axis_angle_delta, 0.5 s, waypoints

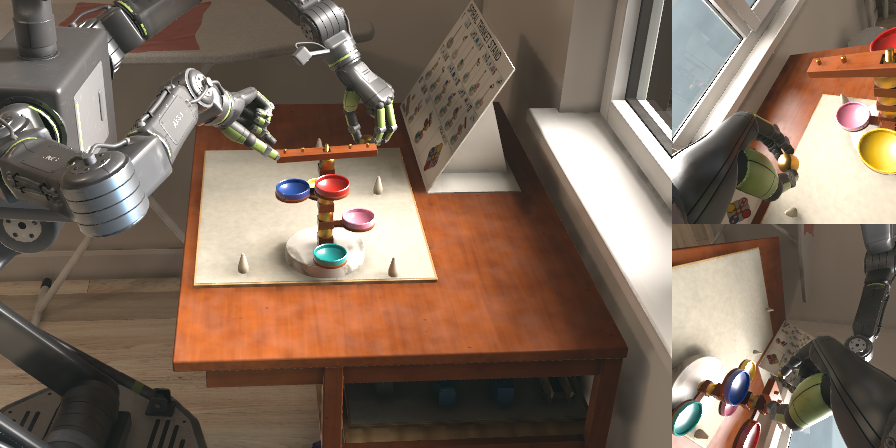R 405 -24 233, 72 17 -67, -23 97 0, 23, tips 15 21 124, 15 74 125, 7 43 74, -10 40 66, -21 39 60. L 560 139 177, 1 1 -100, -89 45 0, 17, tips 15 -31 124, 23 -63 125, 6 -64 124, -10 -41 57, -22 -41 51. Base. Camera 609 -1557 982, -5 86 -50, 100 7 2

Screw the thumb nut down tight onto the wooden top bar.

right position: 0.0 -0.1 0.0; gripper: 2.3; thumb: 0.0 0.0 0.0; index: 0.0 0.0 0.0; middle: 0.0 0.0 -0.1; ring: 0.0 0.0 0.0; little: 0.0 0.0 0.0
left position: -4.0 -9.9 7.7; rotation: -0.01 0.00 1.00 42.5; gripper: 0.3; thumb: 0.1 -1.5 -0.4; index: -0.1 0.7 -0.2; middle: 0.0 0.7 -0.3; ring: 0.0 -0.1 -0.1; little: 0.0 -0.1 0.0
base: 0.0 0.0 0.0
